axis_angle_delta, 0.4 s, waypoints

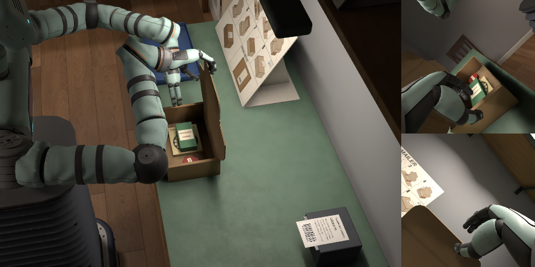R 565 -4 1104, 50 0 -87, 87 1 50, 31, tips 12 17 104, 17 61 105, 4 61 105. L 498 122 896, 2 -21 -98, -7 98 -21, 32, tips 13 -17 105, 18 -61 105, 3 -61 105. Base. Camera 363 -1068 2095, 12 65 -75, 98 -19 -1

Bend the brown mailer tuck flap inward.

right position: 1.3 0.0 -1.3; rotation: -0.18 -0.98 0.05 0.2; gripper: 2.9; thumb: 0.1 0.3 0.0; index: 0.0 -0.1 0.0; middle: 0.0 -0.1 0.0
left position: 0.0 -0.4 -1.6; gripper: 2.5; thumb: 0.0 -0.5 0.0; index: 0.0 0.3 0.0; middle: 0.0 0.3 0.0
base: 0.0 0.0 0.0
